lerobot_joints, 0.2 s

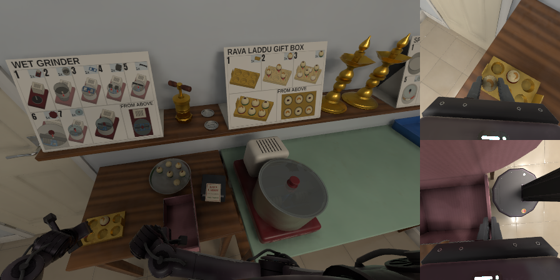R joints 11 -5 -73 81 26 -101 134, 273 108 873, 1 -21 -98, -100 -4 0, 5. L joints -28 27 18 100 -26 -48 57, 393 471 872, 42 24 -87, 50 -87 0, 35. Torso joints 889. Base. Head -9 46. Camera 133 -9 1602, 69 -11 -72, -15 -99 0
{"right_j1.pos": 11.0, "right_j2.pos": -5.3, "right_j3.pos": -73.4, "right_j4.pos": 80.6, "right_j5.pos": 26.0, "right_j6.pos": -101.2, "right_j7.pos": 134.2, "right_grip.pos": 5, "left_j1.pos": -27.7, "left_j2.pos": 27.4, "left_j3.pos": 18.5, "left_j4.pos": 100.5, "left_j5.pos": -26.3, "left_j6.pos": -48.1, "left_j7.pos": 56.6, "left_grip.pos": 32, "t1.pos": 889.4, "forward.pos": 0.0, "left.pos": 0.0, "turn_left.pos": 0.0, "pan.pos": -8.7, "tilt.pos": 45.9}

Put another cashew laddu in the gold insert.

{"right_j1.pos": 11.0, "right_j2.pos": -5.4, "right_j3.pos": -73.4, "right_j4.pos": 80.6, "right_j5.pos": 26.0, "right_j6.pos": -101.2, "right_j7.pos": 134.2, "right_grip.pos": 0, "left_j1.pos": -27.1, "left_j2.pos": 27.6, "left_j3.pos": 16.5, "left_j4.pos": 98.3, "left_j5.pos": -23.6, "left_j6.pos": -46.8, "left_j7.pos": 55.2, "left_grip.pos": 31, "t1.pos": 889.4, "forward.pos": 0.0, "left.pos": 0.0, "turn_left.pos": 0.0, "pan.pos": -8.6, "tilt.pos": 45.9}
